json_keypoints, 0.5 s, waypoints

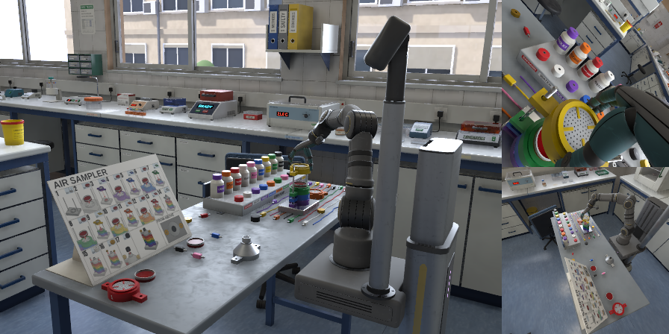R 387 -307 174, 0 -1 -100, 100 0 0, 73, tips 12 -2 105, 18 84 105, 4 83 106. Base. Camera -348 1342 606, 49 -84 -24, -86 -51 1
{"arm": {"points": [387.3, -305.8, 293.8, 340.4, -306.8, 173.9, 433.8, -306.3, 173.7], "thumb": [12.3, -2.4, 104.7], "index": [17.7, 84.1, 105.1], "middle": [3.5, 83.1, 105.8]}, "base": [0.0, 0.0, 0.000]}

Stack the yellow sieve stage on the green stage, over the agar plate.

{"arm": {"points": [387.2, -305.2, 235.0, 347.0, -306.8, 115.3, 425.6, -306.4, 114.8], "thumb": [13.5, 16.6, 105.7], "index": [16.9, 70.8, 106.9], "middle": [3.3, 78.0, 105.4]}, "base": [0.1, -0.1, 0.000]}
